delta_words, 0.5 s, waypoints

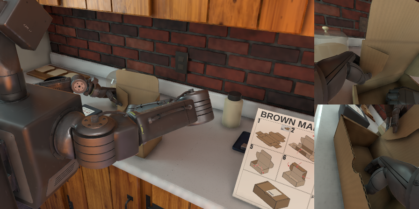R -114 674 968, 1 100 1, -20 -1 98, 45, tips 13 10 104, 17 67 105, 4 69 105, -11 69 102, -23 71 92. L -158 558 1091, 68 64 -36, -48 1 -88, 2, tips 13 -33 102, 18 -48 104, 4 -49 104, -11 -49 102, -23 -48 92. Base. Camera 1589, 0 46 89, 100 0 0

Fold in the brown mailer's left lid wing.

R right 2 down 14 near 1 tipaway 0 close 1t503504500i501504500m499503502r500500500l500500500 L up 2 near 4 tipaway 0 open 1t500501500i500500500m500499500r500499500l500499500 B500500500
